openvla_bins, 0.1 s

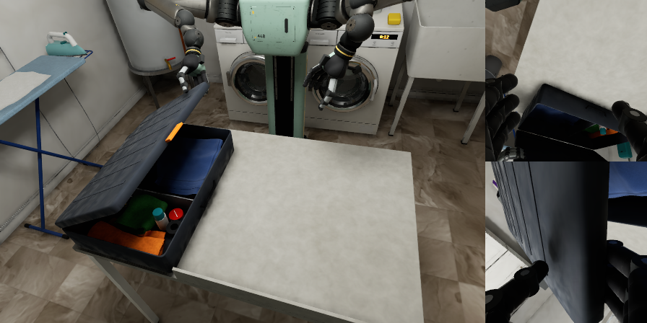R -182 -250 1090, 2 95 -32, 66 23 71, 38, tips 0 -28 145, 23 27 146, 0 27 147, -23 27 146. L 248 -224 1009, -36 66 66, 13 73 -67, 99, tips 0 59 145, 23 -58 147, 0 -58 147, -23 -58 147. Base. Camera 853, -10 -71 -70

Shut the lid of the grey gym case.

133 134 131 130 123 133 75 128 128 128 128 128 128 128 128 128 128 128 128 128 128 128 128 128 128 201 128 128 128 128 128 128 128 128 128 128 128 128 128 128 128
